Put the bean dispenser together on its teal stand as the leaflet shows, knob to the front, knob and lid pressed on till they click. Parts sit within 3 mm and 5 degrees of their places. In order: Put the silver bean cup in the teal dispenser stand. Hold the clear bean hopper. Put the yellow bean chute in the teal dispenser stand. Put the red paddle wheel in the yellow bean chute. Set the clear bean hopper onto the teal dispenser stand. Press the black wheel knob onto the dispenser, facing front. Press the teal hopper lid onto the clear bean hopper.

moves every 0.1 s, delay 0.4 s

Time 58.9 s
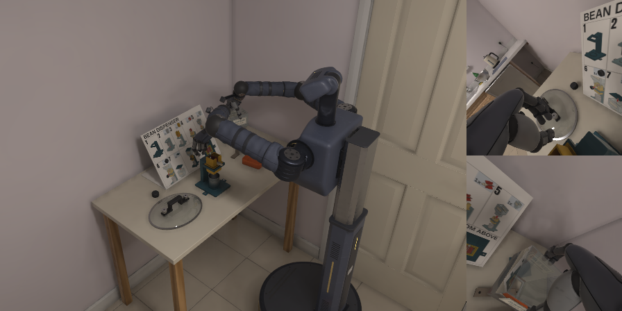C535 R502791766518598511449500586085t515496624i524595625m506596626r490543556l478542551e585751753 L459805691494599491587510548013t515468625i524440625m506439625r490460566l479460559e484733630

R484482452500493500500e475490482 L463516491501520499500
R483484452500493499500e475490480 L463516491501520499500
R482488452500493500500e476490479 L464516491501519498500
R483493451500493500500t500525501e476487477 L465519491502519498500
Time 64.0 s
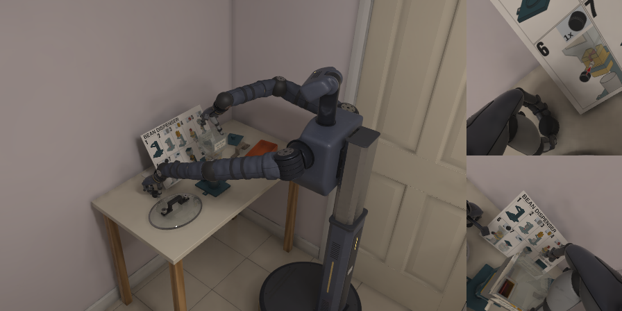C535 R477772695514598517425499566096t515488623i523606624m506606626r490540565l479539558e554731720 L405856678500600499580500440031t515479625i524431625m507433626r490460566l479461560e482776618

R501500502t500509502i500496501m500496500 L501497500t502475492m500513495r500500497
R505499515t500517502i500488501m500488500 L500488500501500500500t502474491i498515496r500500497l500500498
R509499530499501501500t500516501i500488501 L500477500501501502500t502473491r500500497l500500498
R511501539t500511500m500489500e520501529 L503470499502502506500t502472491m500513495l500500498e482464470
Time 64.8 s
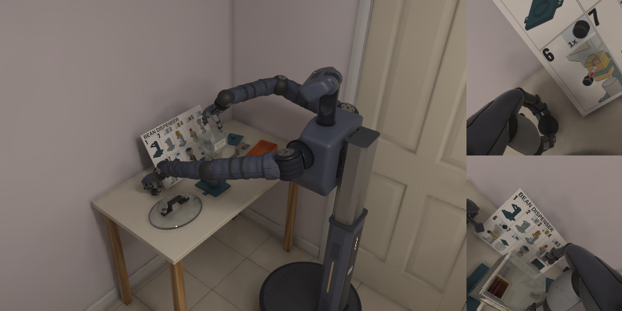C535 R479771701513598517425499566078t515502625i523594626m506596626r490540566l478539560e557731725 L405851678498600500580501440027t515475624i523432625m506433625r491460560l479461554e479771613

R508511532499502501500i500496500m500496500 L520483494505503509500m499517493e499505460
R510515538498502501500i500499500 L525481493506504512500r499499499l500499499e502513455
R512522545498502502500t501513498i499492499m500492498r500500498l501500498 L531479490507505515500i497518494r500498499l500499499
R512527548498502502500t500503500i500498500m500498500r500499500l501500500 L536479489507505516500t504465486
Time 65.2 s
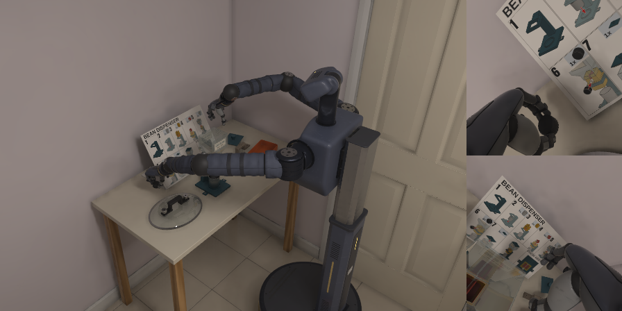C535 R484774717511598514426499568058t515511624i523584626m506583625r490540566l478539560e565733736 L409839677484599506575516436027t515475624i524432626m506433625r491459557l479460552e473756599

R511529547498502502500t500498500m500501500r500500501 L538482488507505516500
R510530546498503502500r500500501l500500501e524515516 L538486488507505516500
R509532545498503502500 L538488488507505517500
R509534543498502502500 L540489489507506517500e511512477
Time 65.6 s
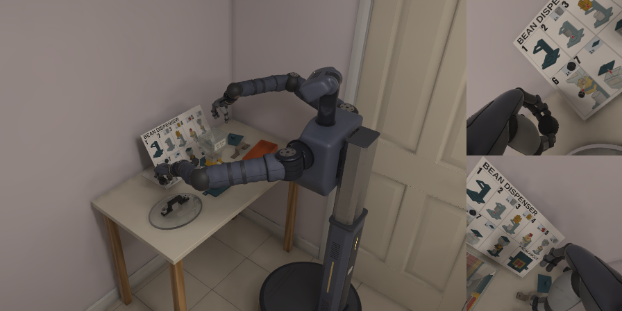C535 R488783736510599511429499570042t516520624i523577625m506576624r490540565l479539559e577740747 L421830673465592517566537434027t515475624i524433625m505434625r490457556l478458551e475762576

R509535543498502503500 L541491490507506516500e510510480
R509535543499502503500 L541492492507505516500e508510486
R509536542499503502500 L541494493507505516500e507512491
R508536542498503502500 L541496495507505516500e506514496
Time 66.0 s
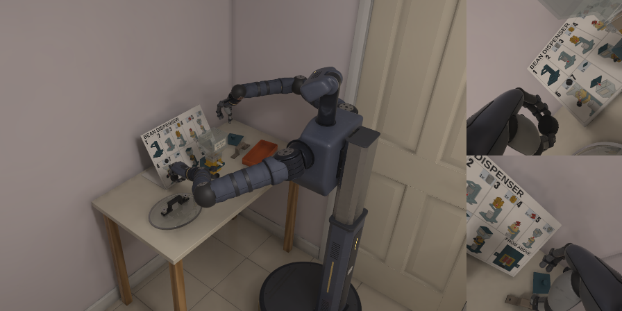C535 R492796756508599507431500573049t515515624i523579626m506579625r490540566l479539560e586748753 L437822668446579530549558435027t515475624i524433625m505434625r490457556l478458551e480767563

R508536541498502503500 L541497497507505516500
R508536541498502503500 L542499501507505517500
R508537541498502502500 L542501504507505517500
R507537541499502502500 L541504507506505517500
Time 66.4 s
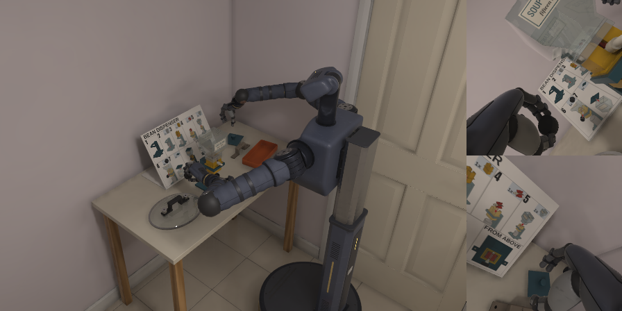C535 R495810772505600505434500575049t515515624i523579626m506579625r490540566l479539560e590754755 L452818666433562541531573439027t515475624i524433625m505434625r490457556l478458551e482771559

R507537539499502502500 L540506509506505516500e504525521
R505536531 L540507512507505516500e504526525
R503533523500501501500 L539507515507505516500e506527527
R501520512 L537508518507505516500e508527529
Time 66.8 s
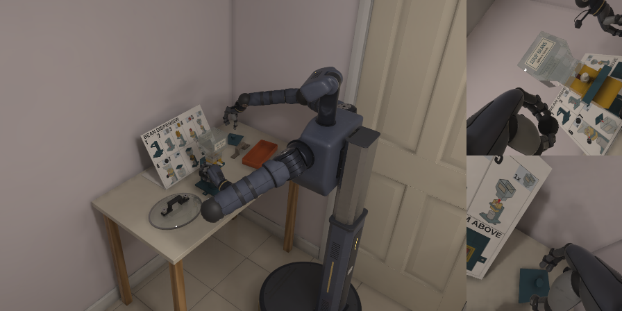C535 R499828792502600501436501577049t515515624i523579626m506579625r490540566l479539560e590764754 L472815667424537553504585447027t515475624i524433625m505434625r490457556l478458551e485781562

L532506520507504515500i497519493e508523530
R500500500 L516504521504503509500
R500500499 L499502520501502504500
L494501513
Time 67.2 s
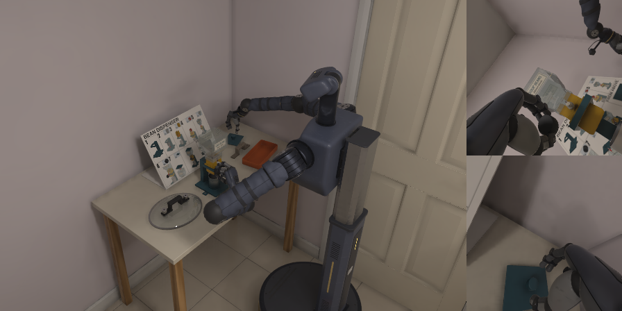C535 R501841803501600499437501578049t515515624i523579626m506579625r490540566l479539560e585771749 L487817672422516560483587455027t515475624i524433625m505434625r490457556l478458551e487790570

L497500505500500500500
hold
L500500499
hold
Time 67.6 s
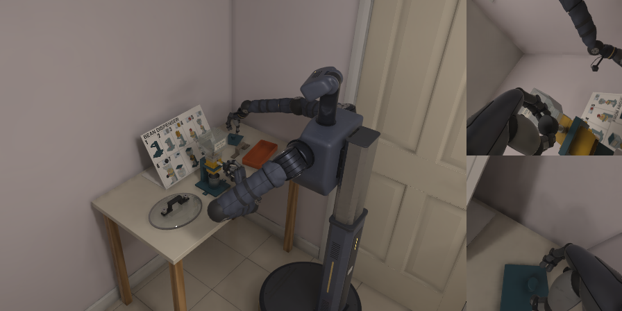C535 R501843804500600500438500578049t515515624i523579626m506579625r490540566l479539560e584772748 L494818681423500564467586462027t515475624i524433625m505434625r490457556l478458551e489797581

L500500500
L499500501
L498500502
L496500503
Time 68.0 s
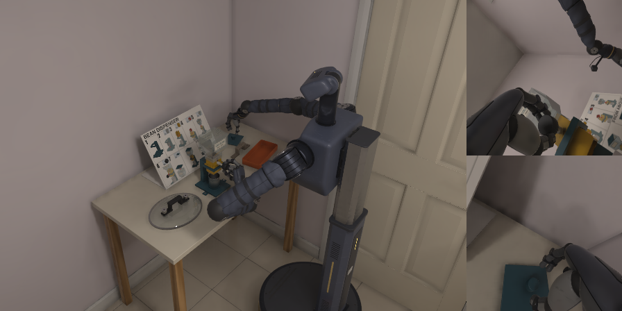C535 R501843804500600500438500578049t515515624i523579626m506579625r490540566l479539560e584772748 L494818682423500564468587462027t515475624i524433625m505434625r490457556l478458551e489797581

L496500504
L496500504
L496500504
L495500503
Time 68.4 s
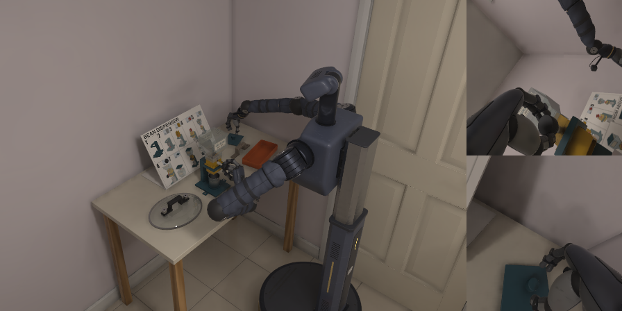C535 R501843804500600500438500578049t515515624i523579626m506579625r490540566l479539560e584772748 L493819682423500564468587462027t515475624i524433625m505434625r490457556l478458551e489797582

L495500503
L496500503
L496500504
L496500504
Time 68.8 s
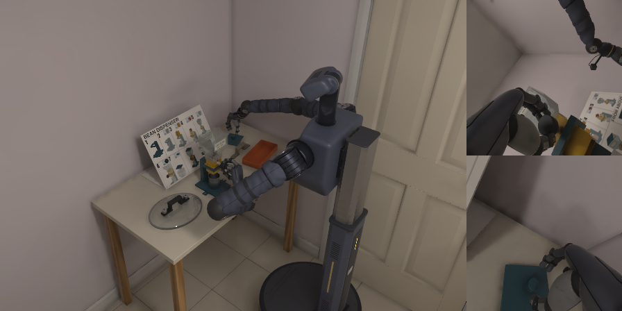C535 R501843804500600500438500578049t515515624i523579626m506579625r490540566l479539560e584772748 L491819684423500564468587462027t515475624i524433625m505434625r490457556l478458551e488796582

L496500504
L496499503
L494499504
L493499506
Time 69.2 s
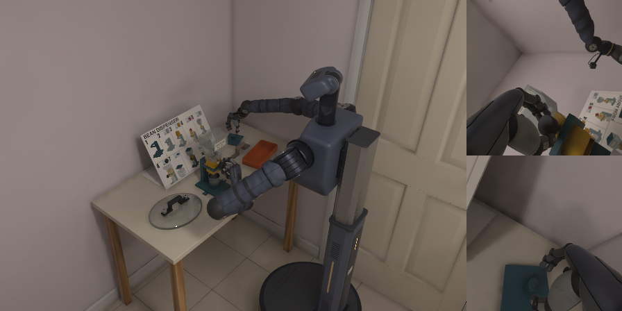C535 R501843804500600500438500578049t515515624i523579626m506579625r490540566l479539560e584772748 L489819686423500564468586462027t515475624i524433625m505434625r490457556l478458551e488796583

L492499507
L490500508
L498501502
L499502501i498517494
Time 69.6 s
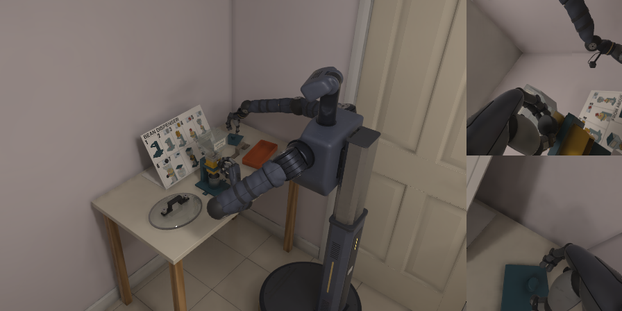C535 R501842804500600500438500578049t515515624i523579626m506579625r490540566l479539560e584772748 L488818686424500565468587462026t514475624i524433625m505434625r490457556l478458551e488796584

L498501502
hold
hold
hold
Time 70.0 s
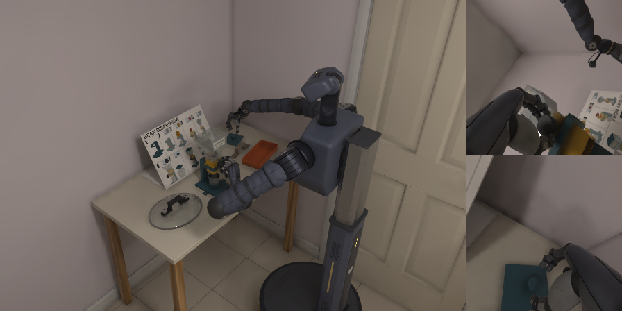C535 R501842804500600500438500578049t515515624i523579626m506579625r490540566l479539560e584772748 L488818686423500564468587461026t514475624i524433625m505434625r490457556l478458551e488796584

L500501500
L502502498
hold
hold
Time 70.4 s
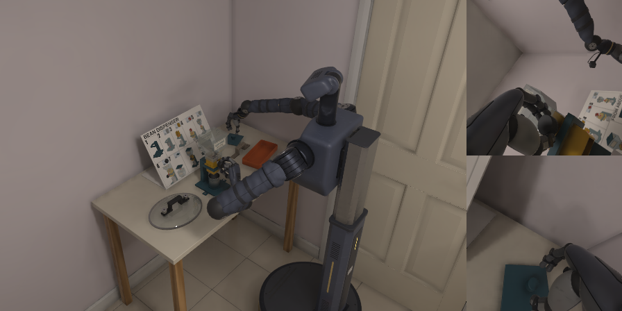C535 R501843804500600500438500578049t515515624i523579626m506579625r490540566l479539560e584772748 L488818686424500564468587462026t514475624i525433625m505434625r490457556l478458551e488796584

hold
R500509500t500506500i500494499m500495500 Lt502482495i498509498m500508497
R500519500 Lt499500500i500501500m500501500
R500522500i500495500 Lt500501500i500499500m500499500
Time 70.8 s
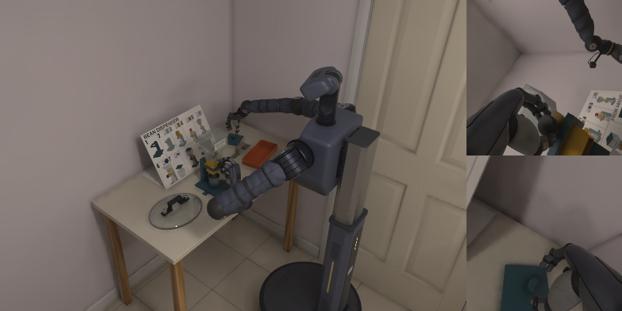C535 R501843804500600500438500578049t515515624i523579626m506579625r490540566l479539560e584772748 L489819686423500564468587462026t514474624i525433625m505433625r490457556l478458551e488797583

R500517501t500504500i500496500m500496500 Lt500502500i500498500m500498500
R500510500i500496500m500496500 Lt500503500i500496500m500497500
R500503500t500503500i500495500m500496500 Lt501508500i500492500m500492500r500501502l500501501
Rt500503500i500496500m500496500 Lt501509500i500489500m501489500r500504504l501503503
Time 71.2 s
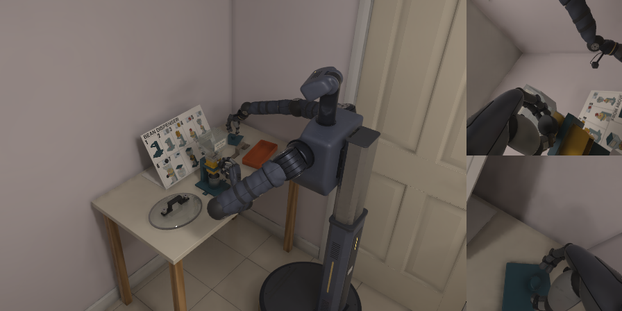C535 R501848804500600500438501578040t515520624i523574625m506575625r490540566l479539560e581775745 L489819686423500564468586462029t514476624i525432625m505432625r490457556l478458551e488797583

Rt500504500i500496500m500496500 L501500500t501506500i499494500m501492500r500501505l501502505
Ri500496500m500496500 L505500496m501497500r500501503
Rt500504500i500496500m500496500 L511499490r500499505l500500502
Rt499504500i500496500m500496500 L518499484l500499503
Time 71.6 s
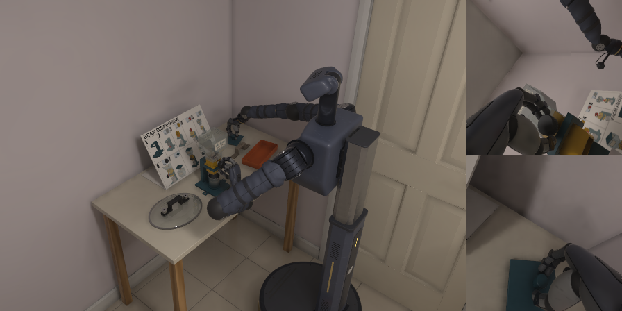C535 R501852804500600500438500578032t515523624i523569625m506570625r490540566l479539560e579777743 L489819686423500564468586462041t514482624i525425625m505426625r490457557l478459551e488797583

Ri500496500m500496500 L521500482t500499500
Rt500499500i500501500m500495500 L515500488r500500502l500500503
Rt500504499i500498499m500499499
Rt501514496i499494498m500496498r500500498l500500498 Lr500501501
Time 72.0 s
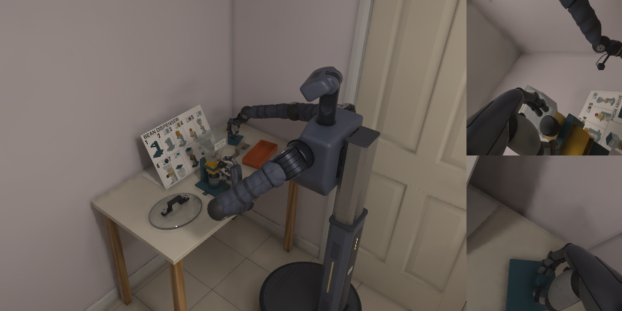C535 R501852805500600500438500578024t516526624i523564625m506566625r490540566l479539560e579777743 L491819684423500564468587461050t515486624i524421625m506421625r490459561l479461556e489797582

Rt502519495i499492498m500495497r500500497l501500497 Lr500501501
Rt502516495m500494497
Ri499492498m500493498r500500497l501501497
Rm500493497r500500497
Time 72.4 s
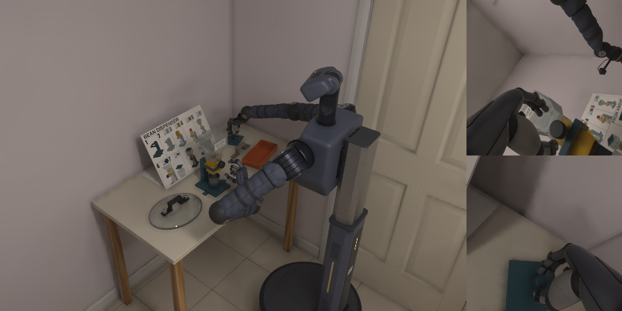C535 R501852804500600500438500578021t515527624i524563625m506563625r490540566l479539560e579777743 L497819679423500564468586461049t515485624i524421625m506421625r490459565l478461559e490798579

R499500499t501515496i498491497m500492497l500500498
Rt501516496r500500497l500500498
Rl500500498
Rt502518495i499491497r500501497l500501498
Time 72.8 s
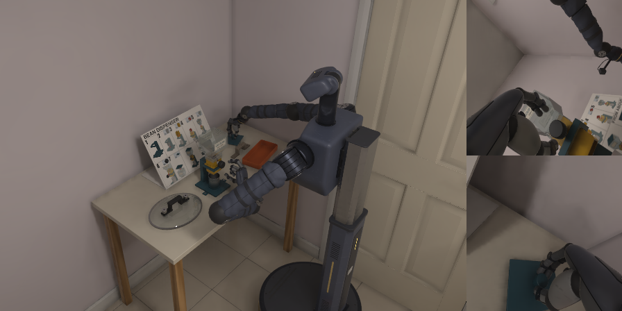C535 R501851804500600500438500578018t515530624i524563625m506563625r490540563l479539557e579777743 L497819679423500564468586462049t515485624i524421625m506421625r490460566l478461559e490798579

Rt502518494l500501498
R500493500t502519494m499492497 L498497493
R500481498i498490497r499501498l500501499 L495493482e495489486
R499468493t502519494l500501499 L490488471e493481476
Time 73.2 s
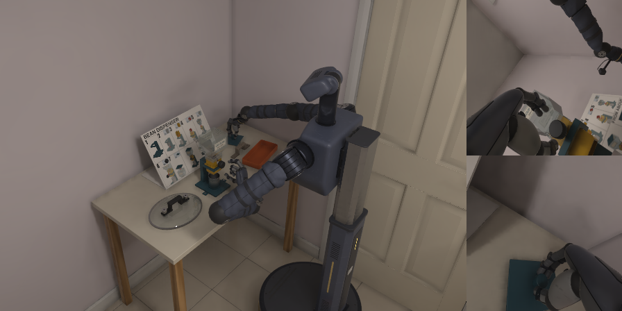C535 R501852804500600500438500578018t515529624i524562625m506563625r491540559l479540553e579777743 L497819679423500564468587462049t515485624i524421625m506421625r490460566l478461559e490798579

R497459484500502501500m500491496r499501499 L483484465e493475467
R495454477500503500500t502521493i498489496m500490496r500502499 L478482463500499500500e495472463
R494453472500504500500 L476481462e497470463
R493454469500504500500 L476481463
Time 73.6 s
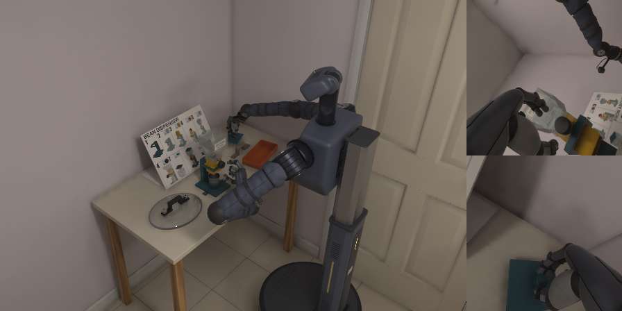C535 R500847804500600500438500578018t515530624i524562625m506563625r490541557l478541552e581775746 L495817674423500564468586461049t515485624i524421625m506421625r490460566l478461559e489796576

R493455468499503500500e503476507 L476482463
R493455467499503499500 L477482464
R493455466499504499500 L476482463
R492455465499504500500 L477482466
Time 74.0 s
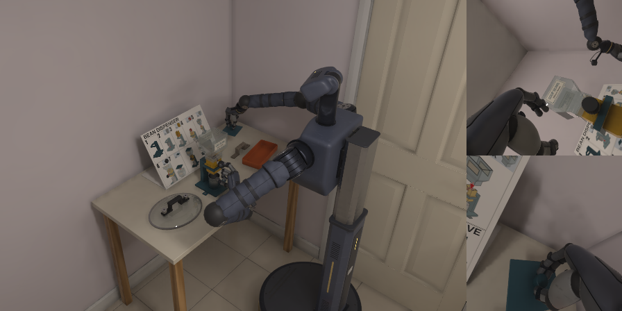C535 R498825792499600501442499581018t515530624i524562625m506562625r490543556l478542551e591763754 L485808656423501564468586461049t515485624i524421625m506421625r490460566l478461559e487781557

R492456466499503500500 L480485470
R492457465500503499500 L487490479
R491458463500504499500e484477492 L494495490
R491460461499504499500e483476491 Le499496500
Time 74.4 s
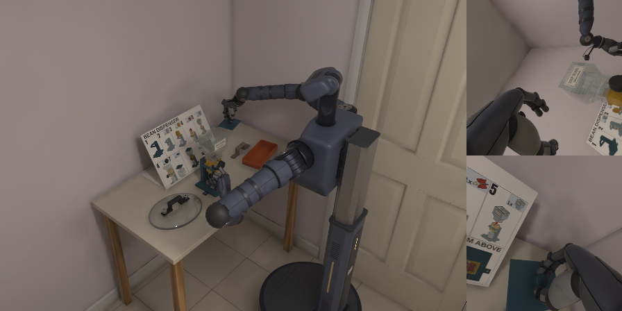C535 R495806778499600500447499585018t515530624i524562625m506562625r490543556l478542551e590753755 L475801641423501564468586461049t515485624i524421625m506421625r490460566l478461559e492767542

R491462460499503500500
R490464459500503500500
R490468456500504499500
R490470453500504499500 L500500500
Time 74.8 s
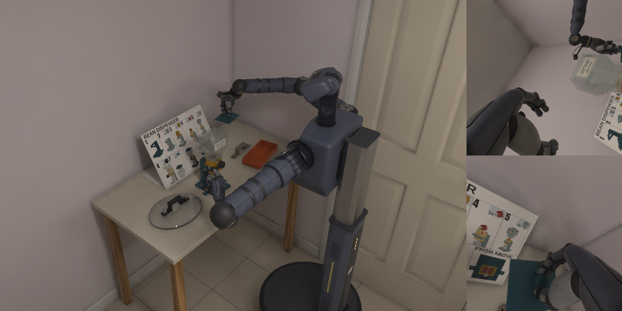C535 R492788762500600500451500587018t515530624i524562625m506562625r490543556l478542551e585744753 L471798635423500564468586461049t515485624i524421625m506421625r490460566l478461559e494763537

R490475451500503500500e475483479
R489480450500503500500e474485476
R489485449499504500500e473488473
R489490447499504499500e473489470
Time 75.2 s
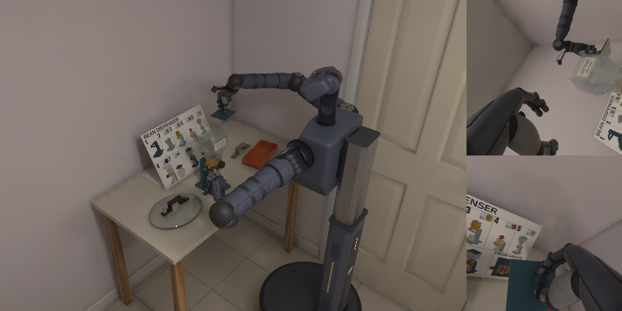C535 R488774743500600500456500590018t515530624i524562625m506562625r490543556l478542551e575737746 L471798635423500564468586461049t515485624i524421625m506421625r490460566l478461559e494763538

R488493446500503499500e476482467
R488496447500503500500e477482465
R489498448500503500500e479484463
R491503456500503500500e482491467
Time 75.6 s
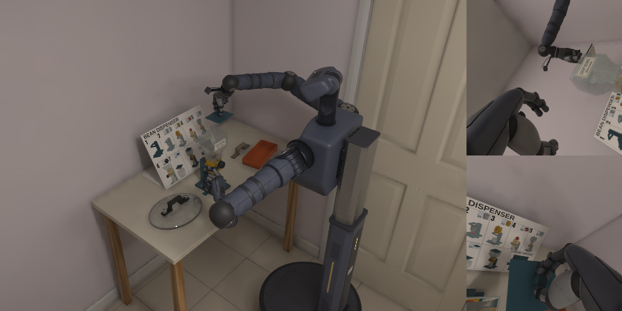C535 R483767721500600500461500592018t515530624i524562625m506562625r490543556l478542551e564731735 L471798635423500564468586461049t515485624i524421625m506421625r490460566l478461559e494763538

R494509470e487500478
R497510484
R499506494
hold
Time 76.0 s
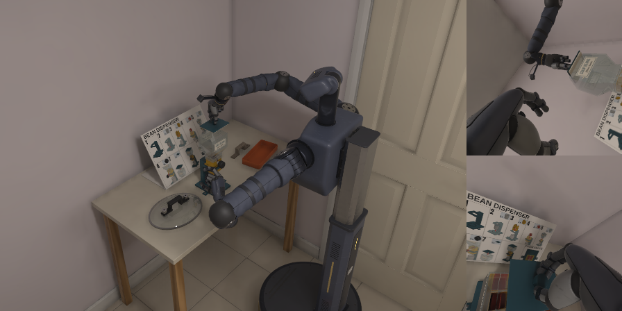C535 R478767699500600500465500594018t515530624i524562625m506562625r490543556l478542551e555725719 L471798635423500564468587461049t515485624i524421625m506421625r490460566l478461559e494763538

hold
hold
hold
hold
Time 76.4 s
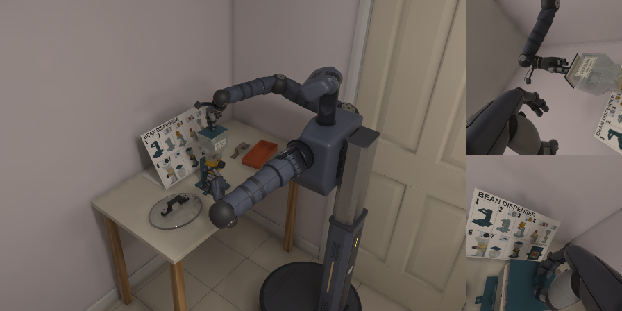C535 R477769695500600500466500594018t515530624i524562625m506562625r490543556l478542551e553726716 L471798635423500564468586461049t515485624i524421625m506421625r490460566l478461559e494763538

R501501501500501501500
R501504501499501502500
R501505501
R501505501500500501500
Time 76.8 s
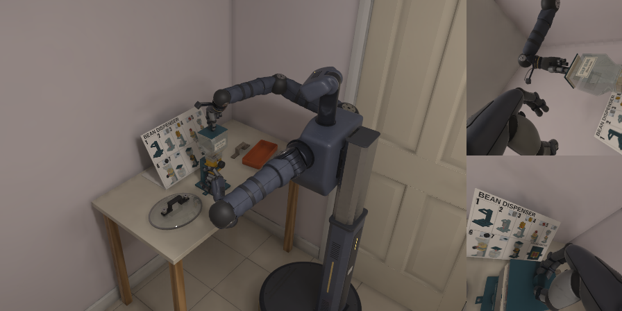C535 R477769695500600500466500594018t515530624i524562625m506562625r490543556l478542551e553726716 L471798635423500564468586461049t515485624i524421625m506421625r490460566l478461559e494763538

R501505500
R501505500
R500505500
R500506500
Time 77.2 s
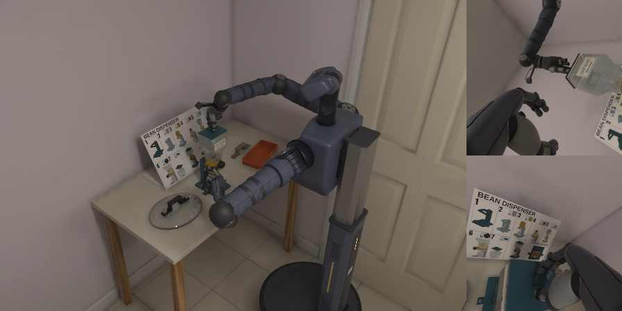C535 R478771695498600499466500594018t515530624i524562625m506562625r490543556l478542551e554727718 L471798635423500564468586461049t515485624i524421625m506421625r490460566l478461559e494763538

R500506500
R501505500
R500507500
R500510500
